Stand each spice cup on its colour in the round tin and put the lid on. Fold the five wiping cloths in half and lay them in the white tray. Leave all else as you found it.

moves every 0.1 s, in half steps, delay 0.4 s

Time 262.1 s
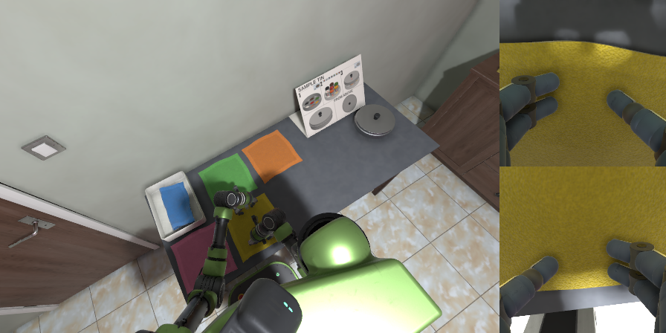C563 R481794303500600500589500545042t500470645i512529646m488529647e546745240 L463794340499600500589501545041t500530645i512472646m488471646e436744247

hold
hold
R500502498
Lt500500501m500500501
Ri500501500 Li500499501
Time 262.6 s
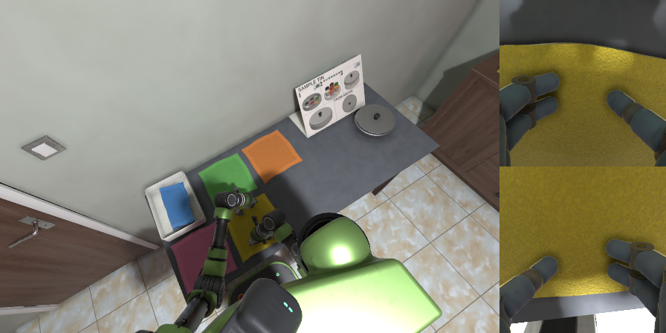C563 R481796303500600500589500545042t500470645i512528646m488529646e546745240 L463796340500600500589501545042t500530645i512472646m488471646e436744247

Lm500501501
Rt500505500i500496500m500495500 Lt500495500i500504500m500505500
Lt500494500i500505500m500506500
Li500505500
Rt500505500i500496500m500495500 Lt500494500i500505500m500506500
Rt500505500i500496500m500495500 Lt500494500i500506500m500506500
Rt500506500i500496500m500495500 Lt500494499m500507499
Rt500506500i500496501m500494500 Lt500493499i500506499m500507499
Rt500506499i500495500 Lt500493499i500506499m500507499
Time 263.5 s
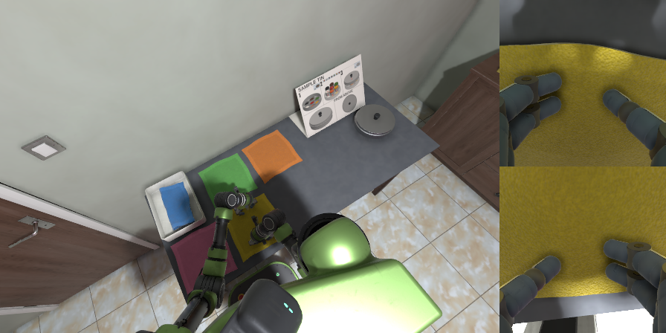C563 R481796303500600500589500545037t500472646i512526646m488527647e546745240 L463796340499600500589501545035t500526646i512474647m488474647e436744247

Rt500507499i500495500m500493499 Li500506500m500506500
Ri500494499m500493499 Lt500495500i500505500m500506500
Rt500506500i500494500m500493499 Lt500495500i500505500m500506499
Rt500505500i500494500m500493499 Lt500495500i500506500m500508499
Rt500505500i500494500 Lt500494500i500506500
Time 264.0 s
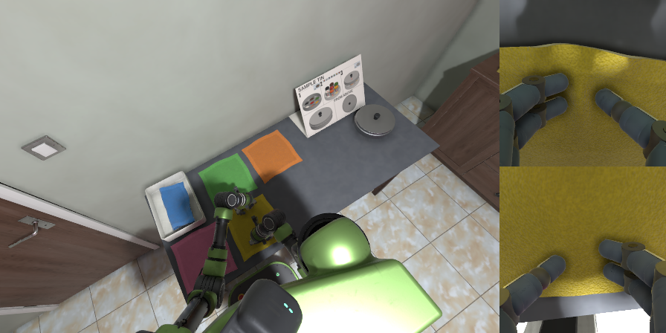C563 R481796303500600500589500545030t500477646i512522647m488525647e546745240 L463796340499600500589501545022t500519646i512480647m488480647e436744247

Rt500506499i500493499m500494499 Lt500494499i500507499m500507499
Rt500506499i500493499m500494499 Lt500493499i500503499m500507499
Rt500506500i500493500m500494500 Lt500498499m500506499
Rt500506500i500494500 Lm500506499
Rt500506500i500493499m500495500 Lm500507499
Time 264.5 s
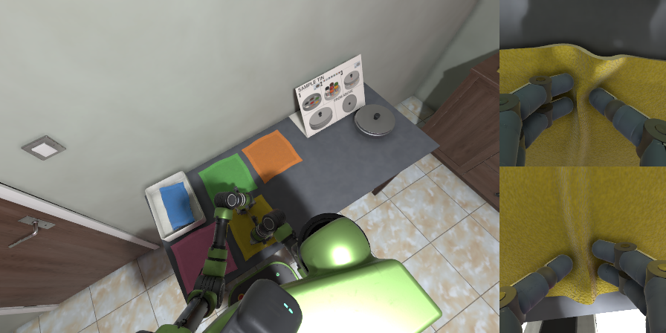C563 R481796303500600500589500545017t500483646i512515647m488519647e546745240 L463796340499600500589501545011t500513646i512484648m488486647e436744247

R500504498500500498500t500501499i500492498m500494499
Ri500492498m500493499 Lt500497499i500504499m500503499
Ri500497499 L500502498500500500500t500494498i500506498m500505498
Rm500494500 Lt500491496i500509497m500508496
Rm500494499 Lt500490496
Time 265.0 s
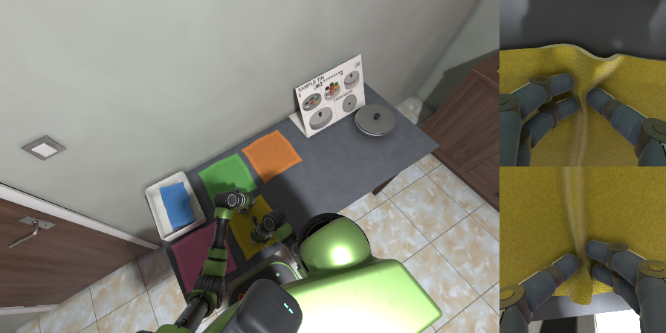C563 R481796303500600500589500545007t500489646i512511648m488515647e546745240 L463796340499600500589501545009t500513646i512483648m488490648e436744247

Rt500501500i500497499m500497499 Li500509497
Rt500505498i500494497m500495497 L500502498
Rt500508497i500492497m500492497
Rt500508497i500491497m500492497
R499502496
hold
R499498496t500512495i500488495m500490496 L500496498t500488494i500513495m500511495
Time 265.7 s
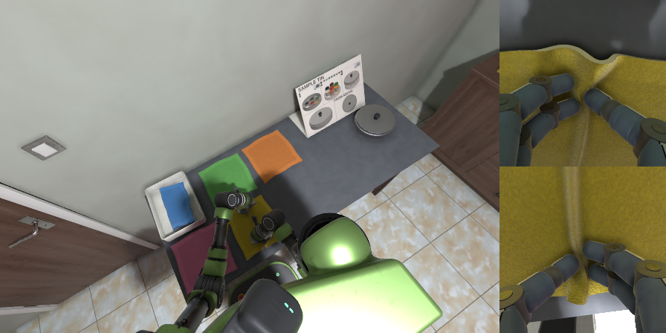C563 R482796303501600500589499545004t500488645i512508647m488511647e546745240 L463796340499600500589501545006t500510645i512484647m488491647e436744247

R499488496t500517491i500483492m500486493 L500488498t500483491i500517493m500515493
R499478496500500502500t500518491 L500478498t500484492i500514494m500515493
R500470498m500487494 L500470498
R501466496 L500464498
R501466496 L500464498
R500462498500500502500 L498460500502500498500
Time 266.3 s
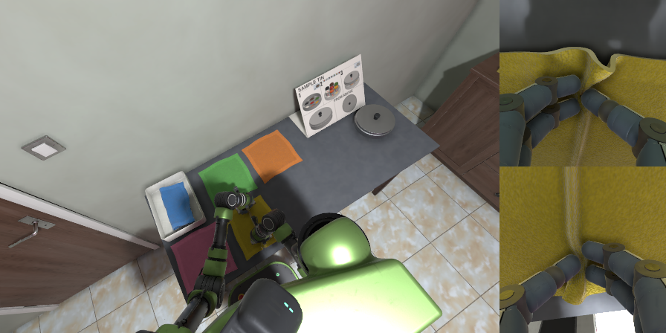C563 R481796303501600500589499545001t500490645i512508647m488508646e546745240 L463796340499600499589501545000t500507644i512490645m488491646e436744247

R500456498497500506500 L498454500503500496500
R500450498495500507500 L498446500503500494500
R500444498494500509500 L498442500503500492500
R500440498494500509500 L498438500505500493500
R500438498494500511500 L498436500506500491500
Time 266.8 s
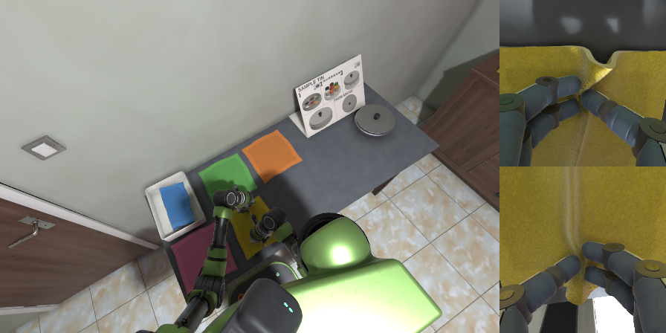C563 R481789303500600500589500545000t500490645i512508647m488508646e545745240 L463789340499600500590501545000t500507643i512490645m488492646e436744247

R500438500494500511500 L498434500506498491500
R498436500496500510500 L493432503505498493500
R493436503498500510500 L489432504507498495500
R489434506500500510500 L487430508507498495500
R480436511501500508500 L478434513509500495500
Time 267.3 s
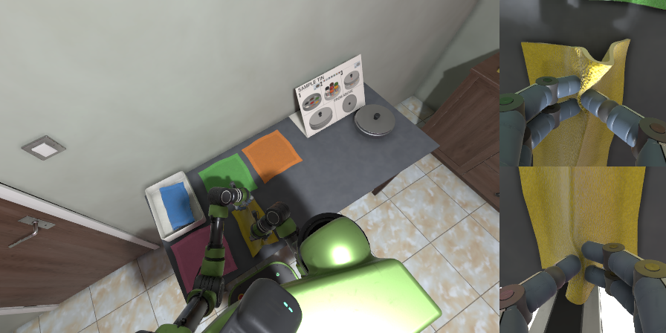C563 R481777303493600497589508545000t500490645i512508647m488507646e542746240 L463777340505600502590495544000t500507643i512490645m488492646e435744248

R467442515503500507500 L465438519509500497500
R450454522503500505500 L448450524508498499500
R433464528506500503500 L430460531506498503500
R420472534506500503500 L417470535505498505500
R413476535508500501500 L411474536505498507500
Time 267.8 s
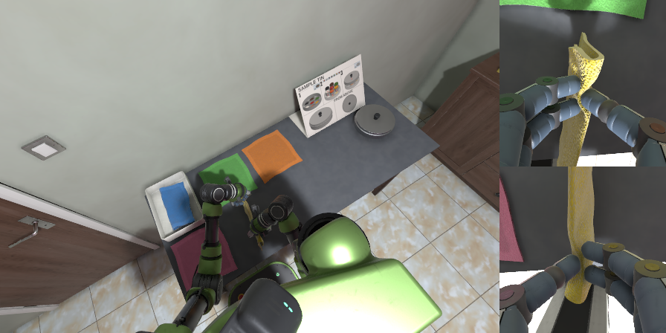C563 R479763305485599496588515544000t500490645i512507647m488507645e538748245 L461763341509599507589489545000t500507644i512490645m488492646e434743250

R411478534508500501500 L411476536505498507500
R411480534508500501500 L411478536505498507500
R411480534508500501500 L411478536505498507500
R411480534508500501500 L411478538505498507500
R411482534508500501500 L413480537505498507500
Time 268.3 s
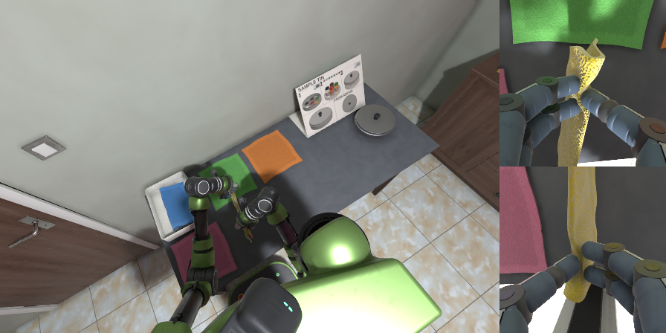C563 R465755311483599499588515545000t500490645i512507647m488507645e531751261 L446755348507599512588488545000t500507644i512490645m488492646e430740256

R413484535508500501500 L413482535505500507500
R416486533 L416486533505500505500
R418488529506500501500 L418488531505500505500
R421492528506500501500 L422490532
R423494528506502501500 L424492530503498505500
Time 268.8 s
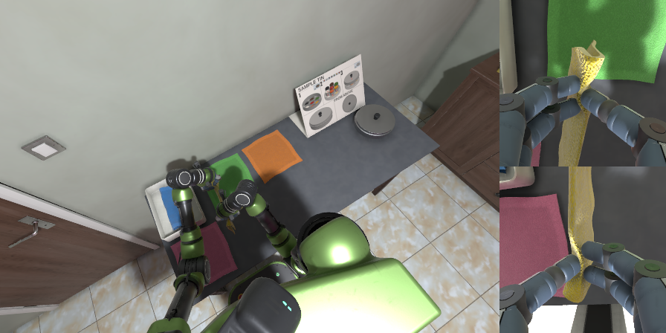C563 R446751320483598505588513546000t500490645i512507647m488507645e519751275 L427751357503599515588491546000t500507644i512490645m488492646e423735264

R423494528506500501500 L424492530503498505500
R423494528506500501500 L422494530503498505500
R423496528506500501500 L422494530505500505500
R422496530 L422494530
R423496528506500501500 L426492529503500505500
